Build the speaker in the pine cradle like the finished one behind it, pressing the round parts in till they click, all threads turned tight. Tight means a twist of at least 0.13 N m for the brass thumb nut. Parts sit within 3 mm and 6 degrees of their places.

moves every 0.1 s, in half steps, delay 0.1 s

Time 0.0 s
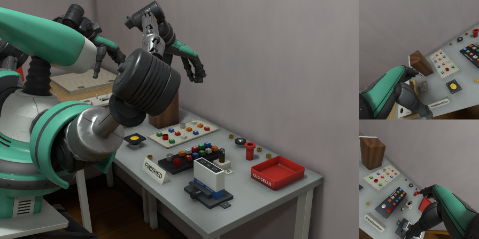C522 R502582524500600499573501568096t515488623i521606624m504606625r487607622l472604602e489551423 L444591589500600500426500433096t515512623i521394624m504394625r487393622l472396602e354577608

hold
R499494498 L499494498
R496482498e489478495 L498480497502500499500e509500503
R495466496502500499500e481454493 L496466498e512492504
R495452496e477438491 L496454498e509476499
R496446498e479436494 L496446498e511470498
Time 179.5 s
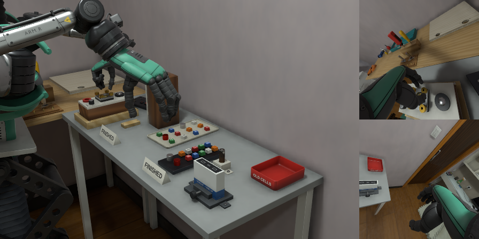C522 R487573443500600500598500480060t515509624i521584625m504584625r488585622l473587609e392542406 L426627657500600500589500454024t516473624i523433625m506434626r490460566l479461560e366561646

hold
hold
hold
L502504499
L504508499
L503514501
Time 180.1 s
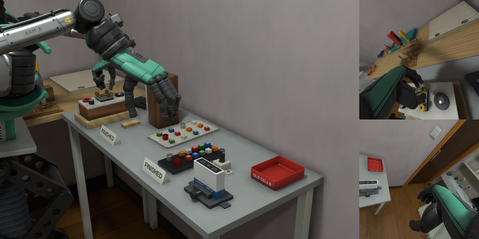C522 R487573443500600500598500480060t515509624i521584625m504584625r488585622l473587609e392542406 L426627657500600499589500454024t516473624i523433625m506434626r490460566l479461560e366561646

L500516500t499499501i500503500m500503500
Lt499497501i500505500m500506500
L497502499t500496501i500505500
Lt500494500i500505500m500506500
Lt500494500i500505500m500501500
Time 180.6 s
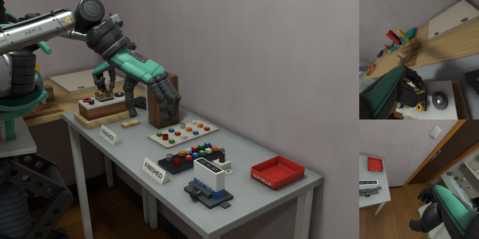C522 R487573443500600500598500480060t515509624i521584625m504584625r488585622l473587609e392542406 L426630657500600500589500454016t515470625i524438626m506439626r490460566l479461560e367562645

Lt500494500i500506500
L500500500500506500500t500498499i500502500m500502499e498492501
L500500500500544500500t500493498i499503499m500506498r500500499l500500499e481486503
L500500500500586500500t501489496i499505498m499508497r500500497l500500497
L497500499499608498500t501488496i499506497l501500497
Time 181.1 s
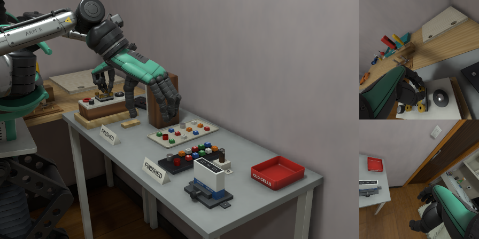C522 R488573443500600500598500480060t515509624i521584625m504584625r488585622l473587609e392543406 L426630657500600500577500436011t515467625i524441626m507440626r490460566l479461559e365560646

L497500499501610497500t501487495i499506497r500500497
L497500499501610497500t500486495i499506497m500506497r500500497l501499497
L498498501500610500500t499486495
L498498501500612500500t498486496r500500497
L498498501499610498500r500500497l500500498
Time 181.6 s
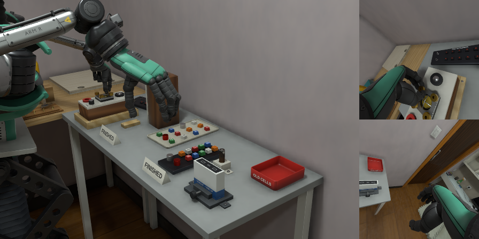C522 R487573443500600500598500480060t515509624i521584625m504584625r488585622l473587609e392543406 L426630657499600499486499401008t517465624i524442625m506442625r490460561l479460555e342560645

L500498500501604497500l500500498
L500498500501600497500t497487495i498507498r500499497l500500498
L500498500499592498500
L500498500499582498500e474502483
L501498502499578498500m500507497r499499499l500499499
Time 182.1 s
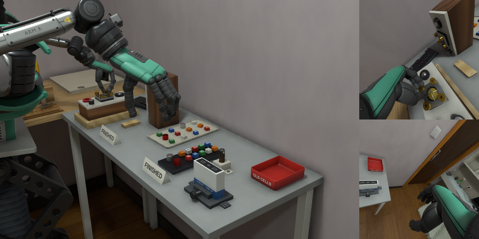C522 R487573444500600500598500480060t515509624i521584625m504584625r488585622l473587609e392543406 L425630657499600500413499451008t516465624i524442625m506441625r490459557l479460552e322559638

L501498502499578498500
L498498501499578498500
L500498500499578498500r500499499l500499499
L501498502500584500500
L503498501501592497500
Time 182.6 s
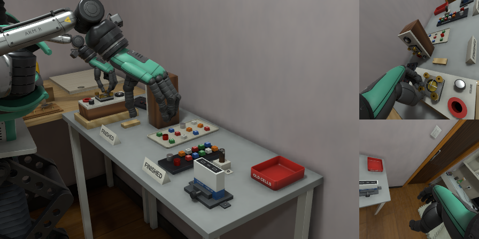C522 R487573443500600500598500480060t515509624i521584625m504584625r488585622l473587609e392543406 L425630657499600500402499519008t515465624i523442625m506442625r490458556l478459551e324560639

L503498501499602498500e575494529
L503498501500608500500
L503498501500612500500
L502498499500612500500
L502498499500612500500e609498509
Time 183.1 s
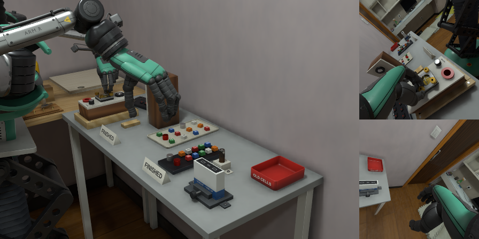C522 R487573443500600500598500480060t515509624i521584625m504584625r488585622l473587609e392543406 L426630657501600500459500591008t515465624i523442625m506442625r490458556l478458551e344559645

L502498499501614502500
L502498499501614502500
L502498499501612502500e581498492
L502498499501612502500
L499498498502612503500t498488496m500505498r500499500e547486491
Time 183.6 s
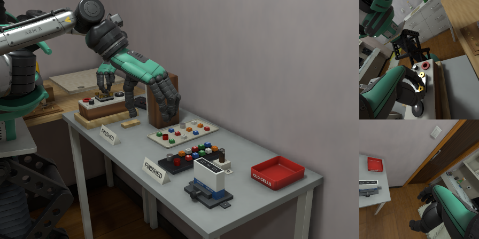C522 R487573444500600500598500480060t515509624i521584625m504584625r488585622l473587609e392543406 L426630657502600499556500583008t515465624i524441625m506442625r490458556l478458551e368559645

L499498498502584503500t499494498i499503499m500503499
L499498498502542503500t501500500i500499500m500500499r500501500
Lt500501500m500499500r500501500
Lt499502500i500499500m500498500
Lt499502500i500498500m500497500
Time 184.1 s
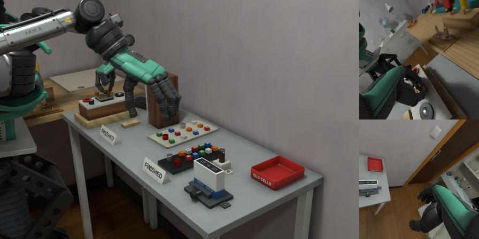C522 R487573443500600500598500480060t515509624i521584625m504584625r488585622l473587609e392543406 L426630657500600500589500546012t516467624i524440625m506441625r490458556l478459551e374557644

Lt499503500i500496500m500496500
Lt499505500i500494500m500494500r500502502l500501501
Lt499504500r500501506l500502505
Lr500500505l500501504
L500496500r500500504l500500505
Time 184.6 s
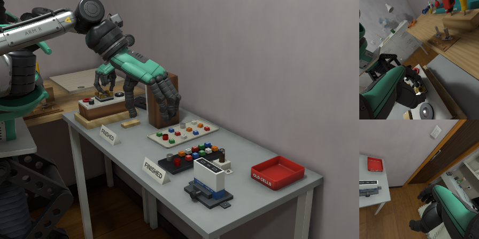C522 R487573443500600500598500480060t515509624i521584625m504584625r488585622l473587609e392543406 L426630657500600500589500546023t515472624i524434625m506434625r490459560l478460554e374557644

L500486500r500500502l501501504
L500476500500490500500r500500502l501501504
L498482501500452500500m501500500r500500502
L498492501500414500500r500500502
L498500501500396500500r500500502e460506508
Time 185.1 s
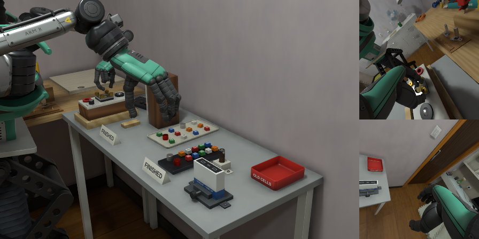C522 R488573443500600500598500480060t515509624i521584625m504584625r488585622l473587609e392543406 L426626657500600500575500566024t515473624i524434625m506434625r490459564l479461559e373557645

L499500503500392500500
L498498501500392500500r500501501
L497498499499392498500
L497498499499392498500e401494499
L497498499500392500500
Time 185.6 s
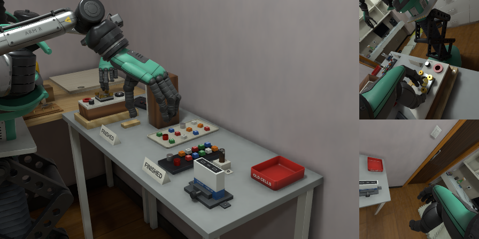C522 R488573443500600500598500480060t515509624i521584625m504584625r488585622l473587609e392542406 L425627657499600500486500599024t515473624i524433625m507434625r490460566l479461559e357559646

L498500497500392500500
L498500497502392499500
L499500498502392499500
L501498497501396497500
L501498497501406497500
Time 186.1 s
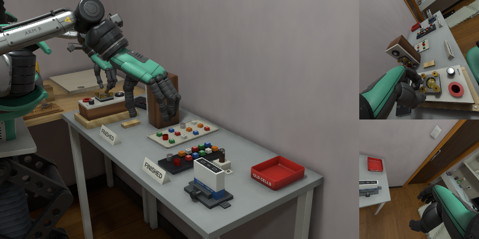C522 R487573443500600500598500480060t515509624i521584625m504584625r488585622l473587609e392542406 L425627658498600500410499543024t515473624i524433625m507434625r490460566l479461559e331559642

L501500497500414500500
L501500497500418500500
L502498496500420500500
L502498499500420500500e497504495
L502498499500416500500
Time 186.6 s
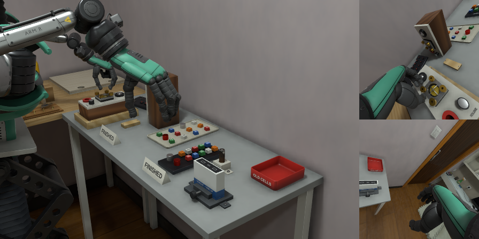C522 R487573443500600500598500480060t515509624i521584625m504584625r488585622l473587609e392542406 L425626657499600499405499468024t515473624i524433625m507434625r490460566l479461559e320559637

L503498501502410499500
L503498501503402501500
L503500501501396502500
L503500501501394502500e597492537
L501500502501392502500
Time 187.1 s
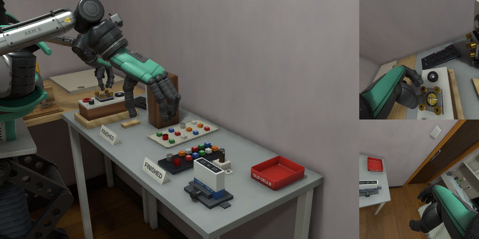C522 R487573443500600500598500480060t515509624i521584625m504584625r488585622l473587609e392543406 L425626656501600499464499407024t515473624i524433625m507434625r490460566l479461559e329560641

L501498504502390503500
L500502500501390504500
L502500499499412503500e588498506
L502500499499454503500
hold
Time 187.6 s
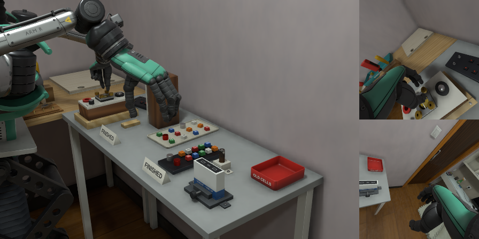C522 R488573443500600500598500480060t515509624i521584625m504584625r488585622l473587609e392543406 L426626657501600501549500413024t515473624i524433625m507434625r490460566l479461559e354558646

hold
L497500499498500501500
hold
hold
L503504501
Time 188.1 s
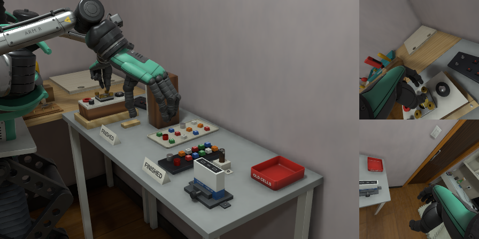C522 R487573443500600500598500480060t515509624i521584625m504584625r488585622l473587609e392542406 L426626656500600500551500414024t515473624i524433625m507434625r490460566l479461559e356558646

L503512501
L500516500
L500516500
L500510500
hold
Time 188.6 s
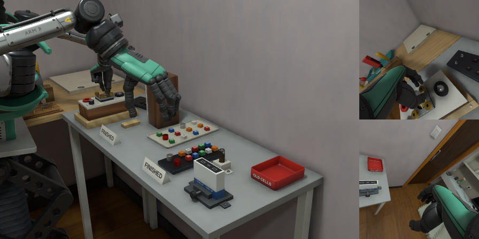C522 R487573443500600500598500480060t515509624i521584625m504584625r488585622l473587609e392542406 L426630657500600500551500414024t515473624i524433625m507434625r490460566l479461559e357559646

hold
Lt500498500i500503500m500503500
Lt500495500i500505500m500505500
L498500501i500505500
Lt500496500i500505500m500505500
Lt500496500i500505500m500505500
